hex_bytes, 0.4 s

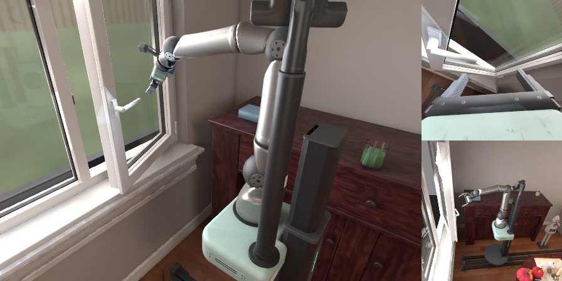R -222 285 1047, -48 61 63, 18 -63 76, 110. Base. Camera 1559, 1 47 88, 100 -1 0

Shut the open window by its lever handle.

7AF7F799D6B0AFB307000800800800
